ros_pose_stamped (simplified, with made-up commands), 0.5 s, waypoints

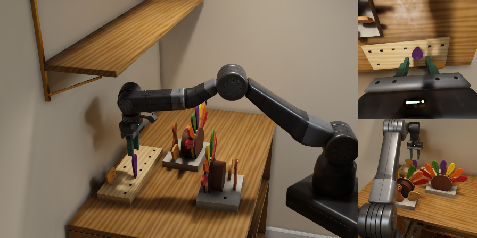R 608 487 153, 0 0 -100, -56 83 0, 43. Base. Camera -725 1341 1046, 70 -56 -44, -63 -77 -2
pose: {position: {x: 0.6081, y: 0.4872, z: 0.1533}, orientation: {x: 0.293, y: -0.956, z: 0.000, w: 0.000}}
gripper: {position: 0.0434}
base: {forward: 0.0000, left: 0.0000, turn_left: 0.000}

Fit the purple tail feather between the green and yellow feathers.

pose: {position: {x: 0.6078, y: 0.4873, z: 0.1084}, orientation: {x: 0.298, y: -0.955, z: -0.001, w: 0.000}}
